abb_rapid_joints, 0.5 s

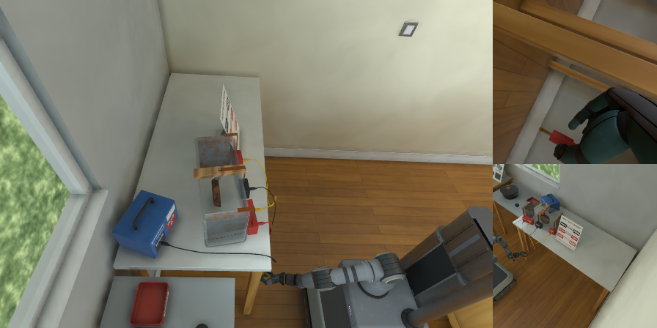R joints -7 99 -17 85 17 -66 -54, 513 -138 325, 50 -73 -47, 82 57 -2, 13, tips 13 22 104, 13 58 105, 5 36 62. Torso joints 275. Base. Camera 714 421 1906, -6 -65 -76, -100 1 7
MoveAbsJ [-7.3,98.8,-17.3,85.4,16.5,-65.5,-54.1], vmax, fine, tool0;
g_MoveTo 12.9;
Set_thumb [12.9,21.6,104.2];
Set_index [13.0,58.0,104.8];
Set_middle [4.9,36.2,62.2];
Set_torso [275.3];
Set_base [0.0,0.0,0.0];

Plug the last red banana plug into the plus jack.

MoveAbsJ [-6.3,99.8,-18.2,83.1,16.1,-64.8,-54.0], vmax, fine, tool0;
g_MoveTo 14.0;
Set_thumb [12.2,20.2,104.7];
Set_index [12.3,57.6,105.3];
Set_middle [4.9,36.6,62.8];
